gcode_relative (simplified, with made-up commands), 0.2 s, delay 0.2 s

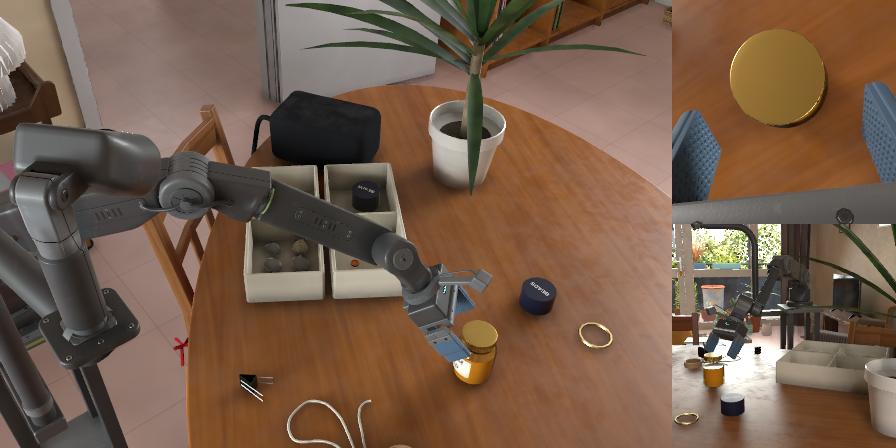R 564 -455 105, 39 -49 -78, -78 -62 0, 94. Camera -45 -888 958, 47 59 -66, 78 -62 0

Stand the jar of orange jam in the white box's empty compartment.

G91 G1 X7.4 Y-9.2 Z-10.8 A-1.1 B-1.2 C0.0 S54.0
